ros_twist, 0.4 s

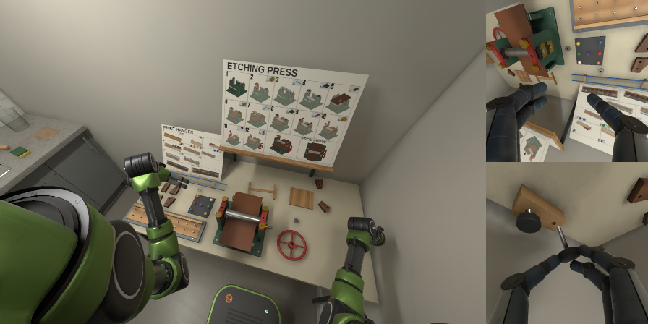R 562 -476 978, 62 -30 -72, 58 80 17, 19, tips 0 -18 144, 12 24 147, -12 11 143. L 457 400 1175, 32 -40 -86, 24 91 -33, 60, tips 0 39 145, 12 -38 146, -12 -37 146. Base. Camera 108 20 1833, 62 17 -77, 26 -97 0

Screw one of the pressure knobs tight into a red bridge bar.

right_twist: {linear: {x: -0.055, y: 0.249, z: 0.094}, angular: {x: -0.02, y: 0.53, z: 0.98}}
right_gripper: {position: 0.005}
right_thumb: {thumb_x: 0.000, thumb_y: -0.014, thumb_z: 0.007}
right_index: {index_x: 0.000, index_y: 0.015, index_z: 0.006}
right_middle: {middle_x: 0.000, middle_y: 0.010, middle_z: 0.003}
left_twist: {linear: {x: 0.000, y: 0.000, z: 0.000}, angular: {x: 0.00, y: 0.00, z: 0.00}}
left_gripper: {position: 0.060}
left_thumb: {thumb_x: 0.000, thumb_y: 0.000, thumb_z: 0.000}
left_index: {index_x: 0.000, index_y: 0.000, index_z: 0.000}
left_middle: {middle_x: 0.000, middle_y: 0.000, middle_z: 0.000}
cmd_vel: {linear: {x: 0.000, y: 0.000}, angular: {z: 0.000}}
